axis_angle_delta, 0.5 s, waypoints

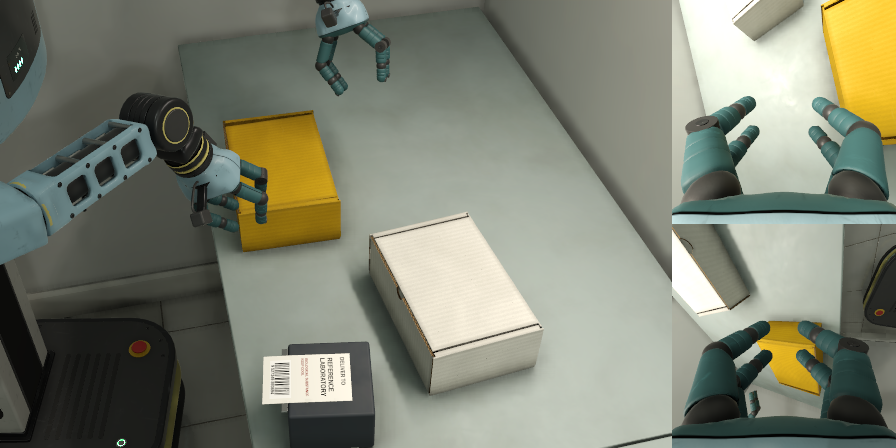R 450 -206 170, 40 25 -88, -91 7 -40, 28, tips 19 -22 131, 19 22 131, -19 22 131, -19 -22 131. L 622 95 187, 31 -44 -84, -93 6 -37, 58, tips 19 37 131, 19 -37 132, -19 -37 131, -19 37 131. Base. Camera 576 -1136 1003, 0 73 -68, 100 -1 -1

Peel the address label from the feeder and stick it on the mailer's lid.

right position: 2.3 -20.8 -2.8; rotation: -0.46 -0.88 -0.13 28.7; gripper: 2.8; thumb: 0.0 0.0 0.0; index: 0.0 0.0 0.0; middle: 0.0 0.0 0.0; ring: 0.0 -0.1 0.0
left position: 0.0 0.0 0.0; gripper: 5.8; thumb: 0.0 0.0 0.0; index: 0.0 0.0 -0.1; middle: 0.0 0.0 0.0; ring: 0.0 0.0 0.0
base: 0.0 0.0 0.0
